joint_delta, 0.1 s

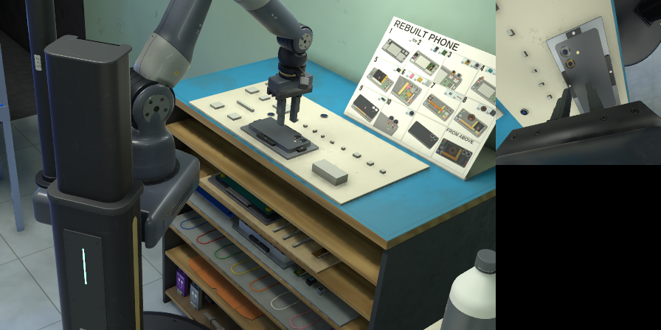R joints 36 36 95 0 49 -87, 401 -249 59, -1 0 -100, -78 63 0, 30. Torso joints 512. Base. Camera -1205 -588 879, 83 23 -51, 29 -95 6

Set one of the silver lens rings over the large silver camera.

R488547407501547582500 B500500500
